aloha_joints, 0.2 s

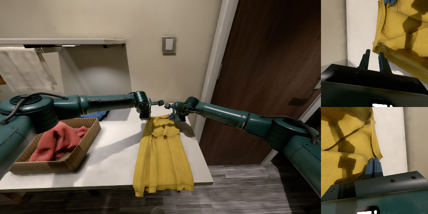R joints 79 29 -86 79 -116 48 -43, 653 -78 28, 57 34 -75, 78 5 62, 3. L joints 95 20 -104 79 63 -57 -23, 647 56 54, 61 -9 -79, -79 4 -61, 26. Torso joints 258. Base. Head -1 31. Camera 119 -2 429, 85 -2 -52, -2 -100 0
[1.652, 0.343, -1.808, 1.376, 1.100, -1.001, -0.405, 0.23, 1.380, 0.512, -1.496, 1.381, -2.027, 0.844, -0.759, 0.03, 0.258, 0.000, 0.000, 0.000, -0.020, 0.548]

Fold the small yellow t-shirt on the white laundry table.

[1.696, 0.336, -1.807, 1.393, 1.169, -1.083, -0.316, 0.23, 1.381, 0.511, -1.496, 1.380, -2.026, 0.845, -0.760, 0.01, 0.258, 0.000, 0.000, 0.000, -0.020, 0.548]
